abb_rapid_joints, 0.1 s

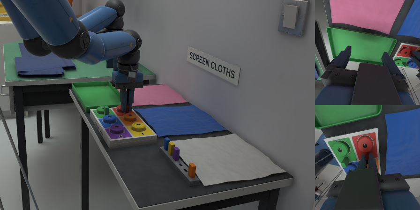R joints -45 37 51 0 -88 -46, 476 181 54, 0 0 -100, 100 2 0, 11. L joints 25 18 95 0 -113 -25, 490 406 131, 0 0 -100, 0 -100 0, 94. Torso joints 670. Base. Camera 127 -882 472, 38 86 -34, 92 -38 7
T_ROB_R: MoveAbsJ [-45.0,36.7,51.1,0.2,-87.7,-46.1], vmax, fine, tool0;
T_ROB_R: g_MoveTo 10.8;
T_ROB_L: MoveAbsJ [24.9,18.1,95.3,0.0,-113.4,-24.9], vmax, fine, tool0;
T_ROB_L: g_MoveTo 94.0;
Set_torso [670.1];
Set_base [0.0,0.0,0.0];

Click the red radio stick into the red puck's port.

T_ROB_R: MoveAbsJ [-45.0,36.3,52.1,0.2,-88.4,-46.0], vmax, fine, tool0;
T_ROB_R: g_MoveTo 0.0;
T_ROB_L: MoveAbsJ [24.9,18.1,95.5,0.0,-113.6,-24.9], vmax, fine, tool0;
Set_base [0.2,0.2,0.0];
